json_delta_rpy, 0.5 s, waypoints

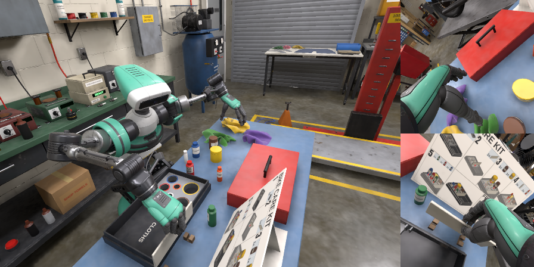R 679 -396 134, 0 0 -100, 99 14 0, 1, tips 14 38 124, 23 54 125, 6 54 125, -10 43 56, -22 42 51. L 549 210 181, 0 0 -100, -100 0 0, 96, tips 15 12 123, 21 -106 124, 4 -106 125, -13 -107 122, -28 -104 102. Base. Camera 987 -666 663, -51 70 -49, 82 57 -5

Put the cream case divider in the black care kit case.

{"right": {"position": {"x": -22.4, "y": 14.9, "z": 10.0}, "rotation": {"roll": -0.1, "pitch": 0.0, "yaw": 13.3}, "grip": 0.00, "thumb": {"thumb_x": 1.8, "thumb_y": 20.1, "thumb_z": -8.0}, "index": {"index_x": -1.3, "index_y": -9.8, "index_z": -4.0}, "middle": {"middle_x": -0.4, "middle_y": -9.7, "middle_z": -4.6}, "ring": {"ring_x": -0.1, "ring_y": 0.3, "ring_z": -0.1}, "little": {"little_x": 0.4, "little_y": 0.0, "little_z": -0.1}}, "left": {"position": {"x": 0.0, "y": 0.2, "z": 0.0}}, "base": {"forward": -0.1, "left": 0.0, "turn_left": 0.0}}
